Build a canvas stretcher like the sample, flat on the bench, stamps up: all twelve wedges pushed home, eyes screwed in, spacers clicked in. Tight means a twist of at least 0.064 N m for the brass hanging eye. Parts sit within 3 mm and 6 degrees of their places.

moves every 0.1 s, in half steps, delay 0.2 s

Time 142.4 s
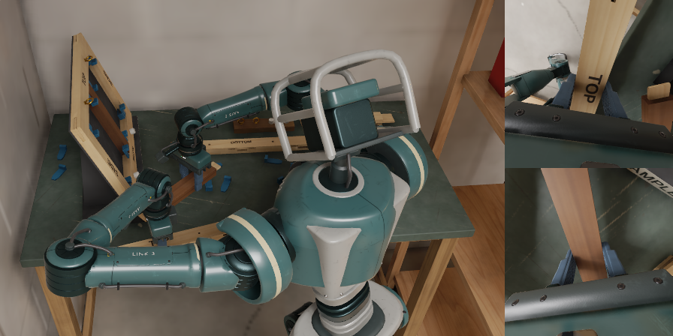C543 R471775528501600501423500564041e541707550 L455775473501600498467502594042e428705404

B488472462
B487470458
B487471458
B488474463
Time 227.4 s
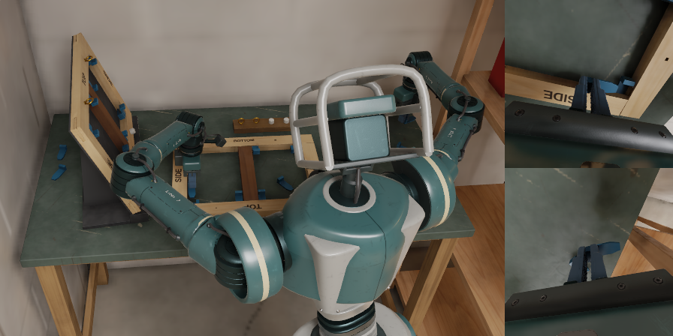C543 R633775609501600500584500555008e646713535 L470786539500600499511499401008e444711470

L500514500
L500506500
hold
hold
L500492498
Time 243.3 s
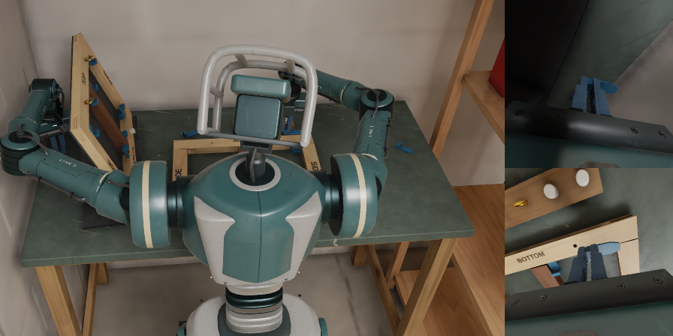C543 R537775592501600500600499505008e589711537 L373775559500600499411499454008e381709484

B493499501
B482497504
B469495507
B458493509
B449491510
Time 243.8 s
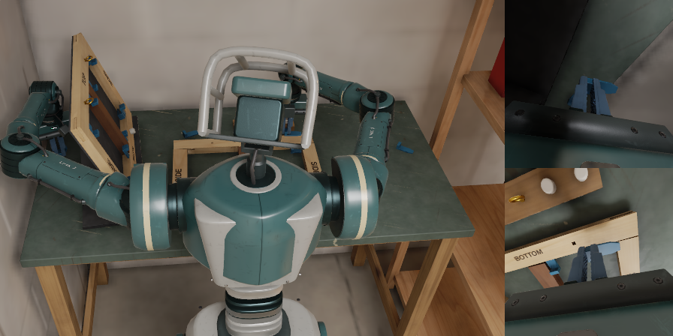C543 R537775590501600500600499505008e589711534 L373775557500600499411499454008e382709480

B443490512
B439490513
B439490513
B442490512
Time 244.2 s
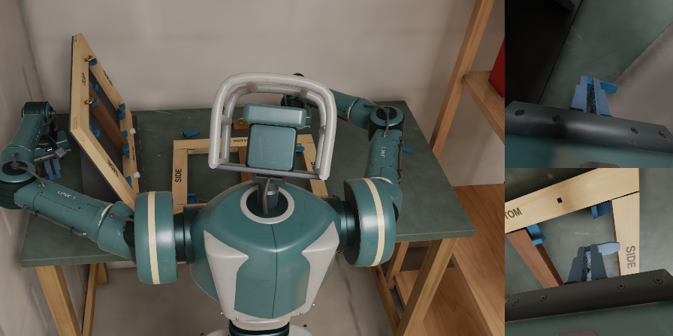C543 R538775568501600500600499508008e592711515 L376775529500600499413499451008e387709455

B445490512
B452492510
B462494508
L500502502 B474496505
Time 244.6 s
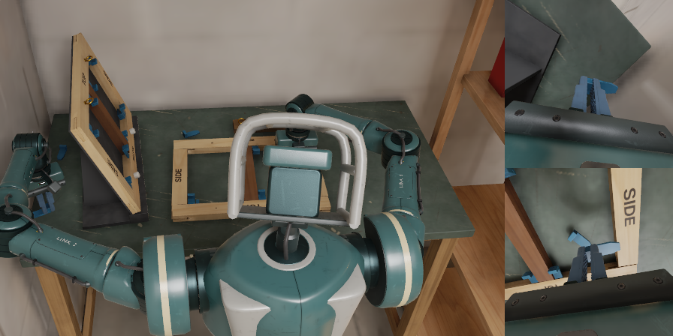C543 R541775543501600500599499512008e596711493 L380775498500600499415499447008e393709425

B487497503
hold
hold
hold
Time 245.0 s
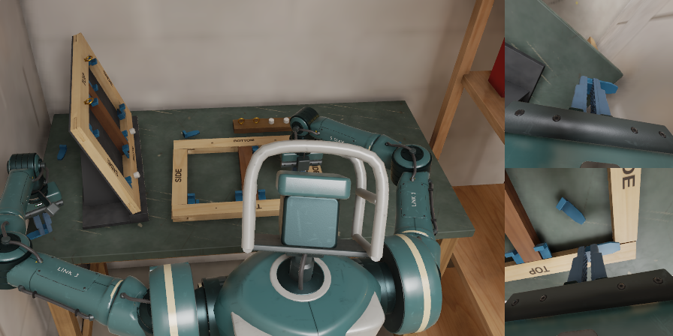C543 R542775531501600501599499514008e599711482 L382774483500600500416499446008e397709410

hold
hold
hold
hold
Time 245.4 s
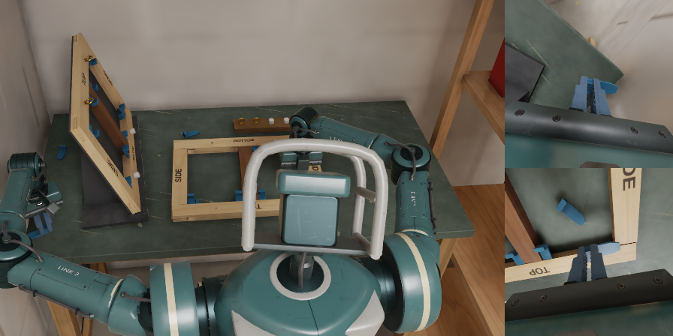C543 R542775532501600500599499514008e599711483 L382774484500600499416499446008e397709411

R498516500500502500500 L521502486500478500500
R496534499500506500500 L547502470500452500500
R496542499 L568504456500432498500
R496542499500504500500 L582506447500418498500
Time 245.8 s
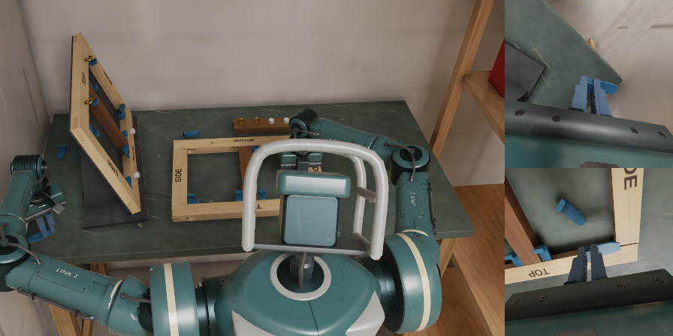C543 R542777532501600500599499513008e598712483 L385775482499600499423499436008e397709409

R498540500 L591506442500410498500
R500532500 L591506440500408498500
R500520500 L591506440500406498500
L593508439500406498500
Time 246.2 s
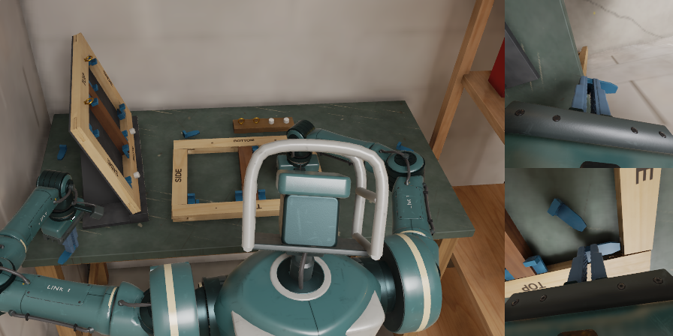C543 R541786532501600500599499510008e597716483 L403776470499600500476500403008e394711397

L593508439500404498500
L593506441498402498500e501498484
L586506454498404498500
L583506471498404498500
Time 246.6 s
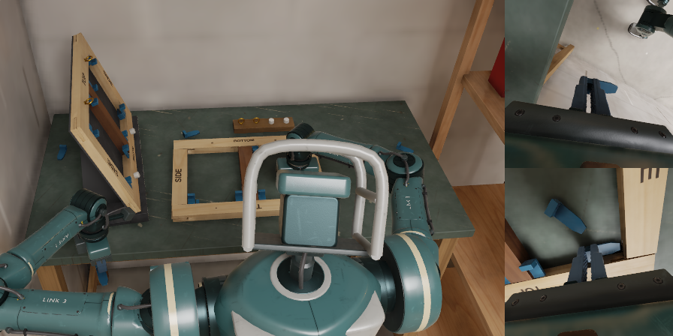C543 R541788532501600500599499510008e597718483 L424778456499600500546501411008e393713388

L570504495498408498500
L560500516500410498500e507488558
L550498538500412498500e511482569
L538498556500416498500e518482577
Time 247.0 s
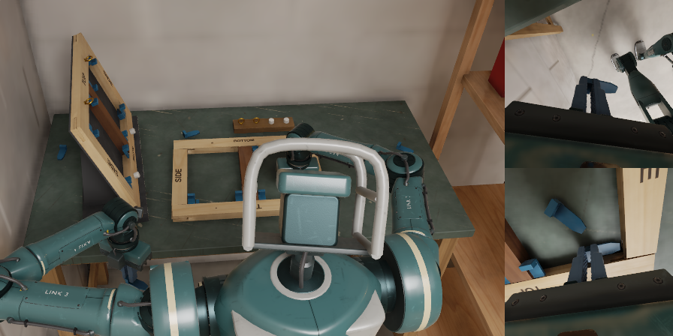C543 R541788532501600500599499510008e597717483 L441778452499600499593500463008e393712393

L528498567500426498500e519486571
L523496572500430498500e523488570
L520496573500434498500
L518496573502438500500
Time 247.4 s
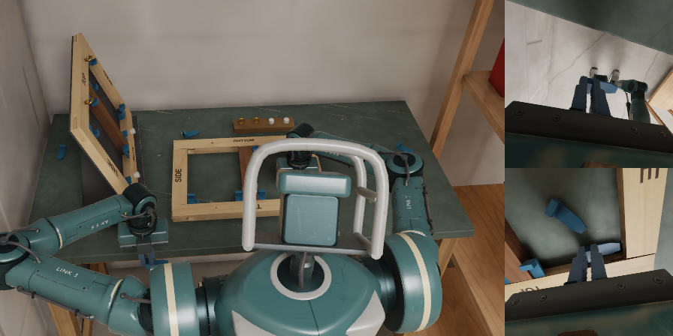C543 R541788532501600500599499510008e597717483 L449778465500600499597500523008e397708409

L518496575502436500500
L518494573500436500500
L517494571500436500500
L516496572502436500500e539492552
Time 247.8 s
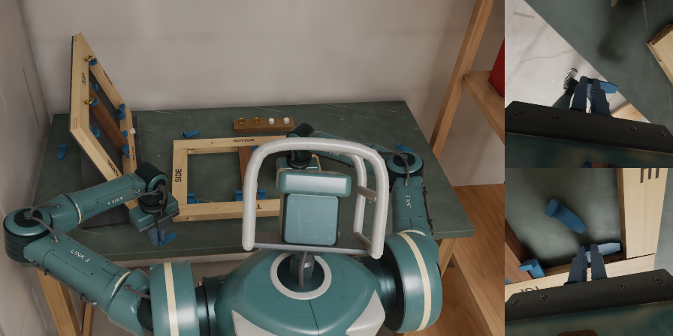C543 R541788532501600500599499510008e596717483 L453777481500600499575501566008e403707424

L518498573502438500500e543490551
L518496573500438500500
L518494573500438500500
L518496573500438500500
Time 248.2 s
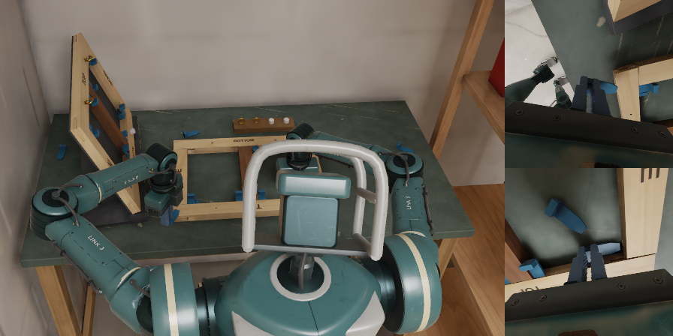C543 R541788532501600500599499510008e597718483 L457777497499600499535501594008e412706436

L516498564500444500500
L512498553502452500500
L508498532502470500500
L504498511
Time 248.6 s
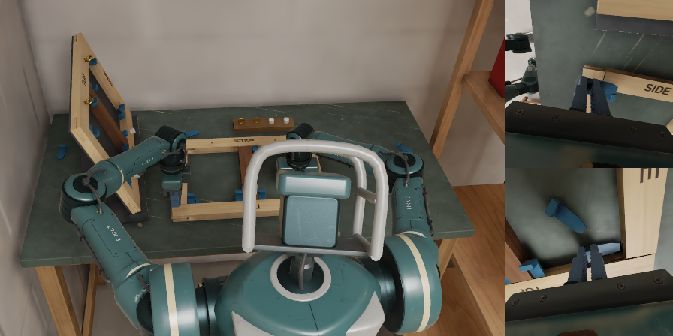C543 R541788532501600500599499510008e597718483 L461776512500600498490502600008e424706447

hold
hold
L500500500500500500500
hold
hold
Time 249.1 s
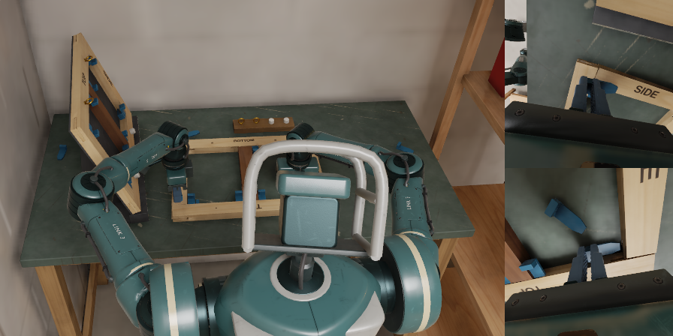C543 R541788532501600500599499510008e597718483 L462775515499600499482501598008e427707449

R498500502
hold
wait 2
R505500497
R509500496
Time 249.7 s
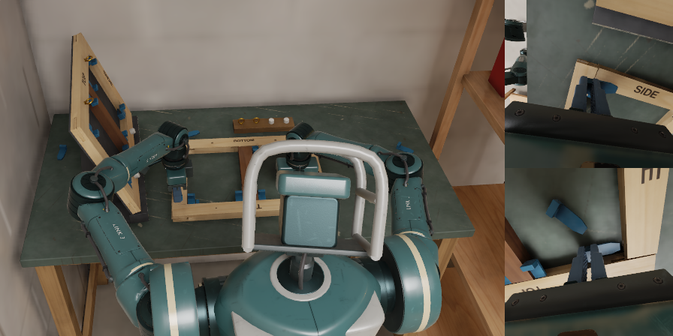C543 R541788532501600500599499510008e596718483 L462775515499600499481501598008e427707449

R509500498
R506500501
R506500501
R506500499
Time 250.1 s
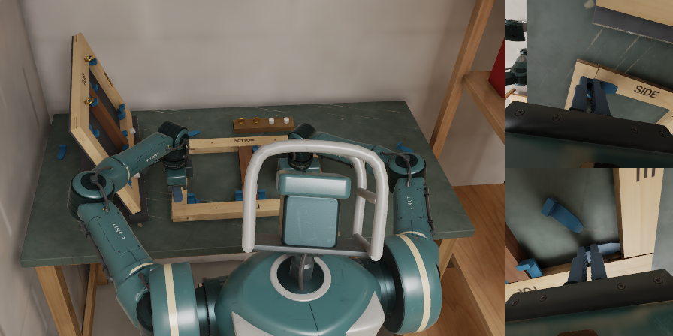C543 R542788531501600500599499510008e598718483 L462775515499600499482501598008e427707449

hold
hold
hold
R510500502
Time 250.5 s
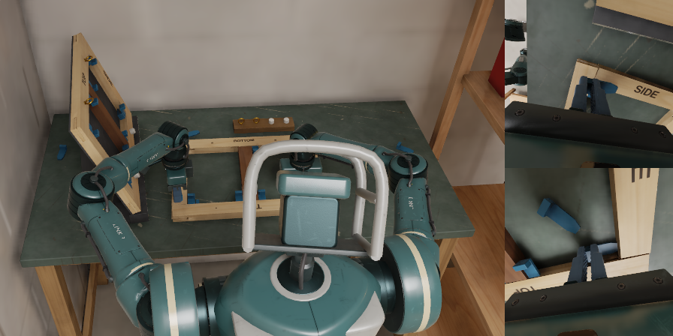C543 R543788531501600500599499510008e599718482 L462775515499600499482501598008e427707449

R520500502
R520500502
R514500501
R508500502
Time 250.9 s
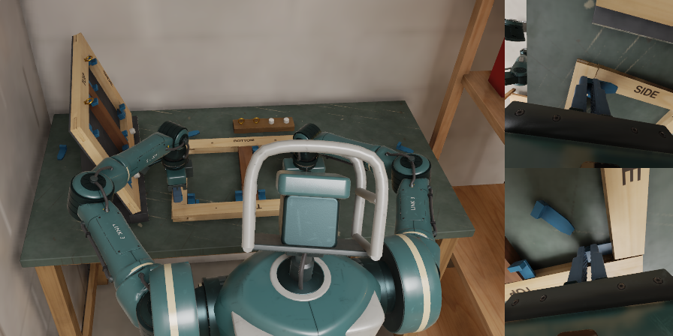C543 R546788532501600500599499510008e600718482 L462775515499600499482501598008e427707449

R504500501500500500510
R500500500500500500509
hold
hold
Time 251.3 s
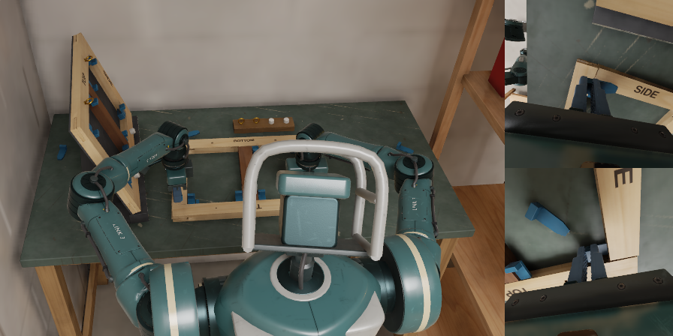C543 R547788532501600500599499510012e602717482 L462775515499600499482501598008e427707449

R500496500
R500478500
R504458501
R525452509500508500500
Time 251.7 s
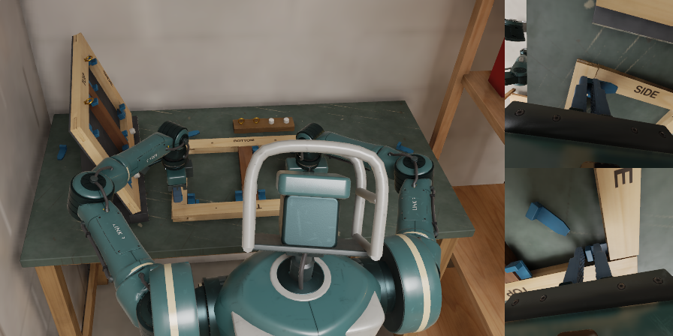C543 R547787532501600500599499510017e602717482 L462775515499600499482501598008e427707449

R549456520500518500509
R572472530500526500500
R587488535500530500500
R595496537500532500500
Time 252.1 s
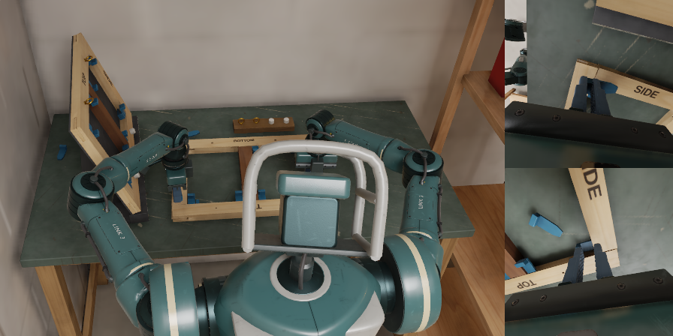C543 R555777535501600500600499501023e606713481 L462775515499600499482501598008e427707449

R593498536500532500500
R591498536500532500500
R587498533500530500500
R572498526500526500500
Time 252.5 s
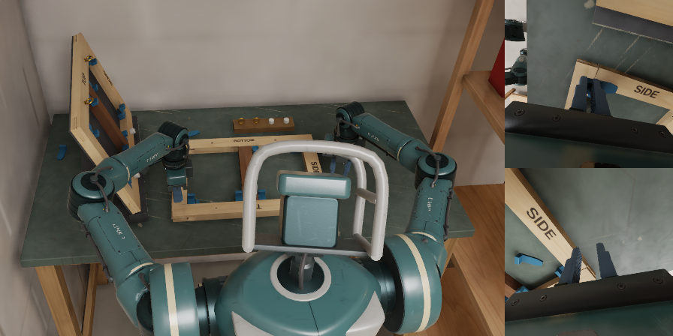C543 R575776543501600500597499477026e612713478 L462775515499600499482501598008e427707449

R549498520500518498500
R524500511
R506500503500502500500
hold
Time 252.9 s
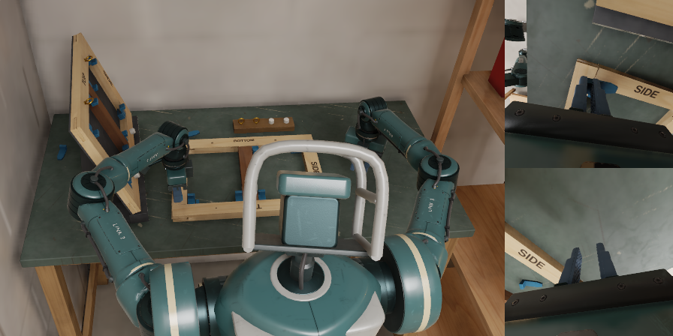C543 R589776549501600500592499461026e614714478 L462775515499600499482501598008e427707449

hold
B501500500
B505497499
B512490497
B521483495
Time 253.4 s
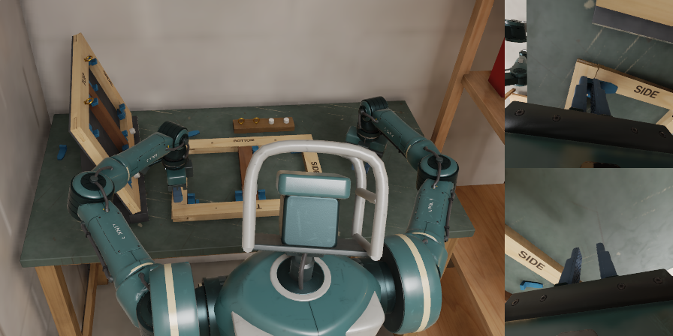C543 R589776549501600500592499460026e613714478 L462775515499600499482501598008e427707449

B528477493
B534473491
R500502500 B539469490
B542467490
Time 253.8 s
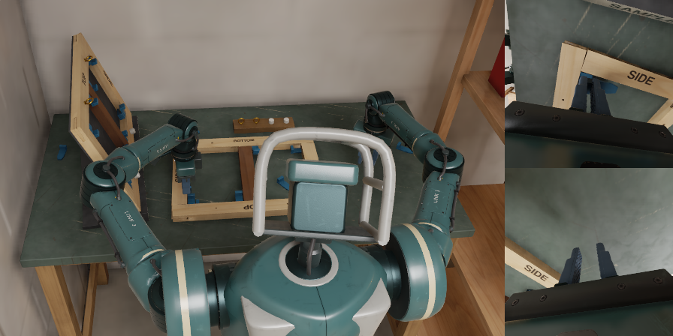C543 R596776557501600500591499459026e620714486 L469775525500600499483501599008e433707460

B542466490
B540468490
B537470491
B533473492
